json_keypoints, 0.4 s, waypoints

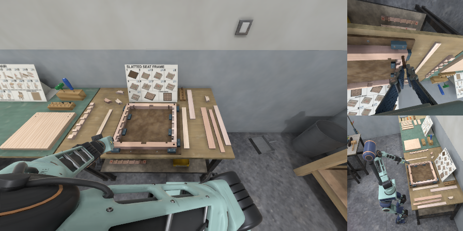R 326 498 104, 62 25 -74, -38 93 0, 9. Base. Head 0 49. Camera -2 135 688, 66 0 -75, 0 -100 0
{"arm": {"points": [251.4, 467.8, 192.8, 331.4, 484.8, 103.7, 320.5, 511.4, 103.7]}, "base": [0.0, 0.0, 0.000], "head": [-0.001, 0.851]}

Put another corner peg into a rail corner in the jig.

{"arm": {"points": [251.4, 467.9, 190.4, 329.7, 489.0, 101.4, 322.1, 507.5, 101.4]}, "base": [0.0, 0.2, 0.000], "head": [-0.001, 0.849]}
